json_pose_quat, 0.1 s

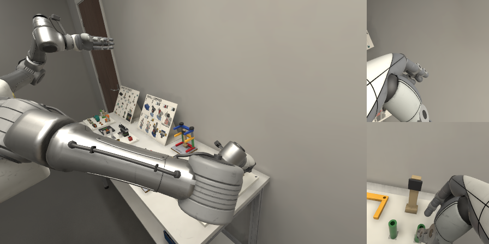R 676 -471 106, 18 33 -93, 88 -48 0, 14, tips 15 30 134, 17 71 135, 6 48 80, -11 43 71. L 582 131 694, 66 -75 -11, -74 -67 12, 104, tips 9 10 133, 25 -112 135, 6 -113 135, -11 -113 131. Base. Camera 8 -705 684, 72 55 -42, 57 -81 -9
{"right": {"position": [0.676, -0.471, 0.106], "rotation": [0.097, -0.845, -0.500, -0.163], "gripper": 0.014, "thumb": [0.015, 0.030, 0.134], "index": [0.017, 0.071, 0.135], "middle": [0.006, 0.048, 0.080], "ring": [-0.011, 0.043, 0.071]}, "left": {"position": [0.582, 0.131, 0.694], "rotation": [0.310, 0.695, -0.266, 0.592], "gripper": 0.104, "thumb": [0.009, 0.010, 0.133], "index": [0.025, -0.112, 0.135], "middle": [0.006, -0.113, 0.135], "ring": [-0.011, -0.113, 0.131]}, "base": [0.000, 0.000, 0.000]}

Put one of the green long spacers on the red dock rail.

{"right": {"position": [0.677, -0.469, 0.106], "gripper": 0.013, "index": [0.017, 0.072, 0.135], "ring": [-0.011, 0.043, 0.072]}, "left": {"rotation": [0.310, 0.695, -0.265, 0.591]}}
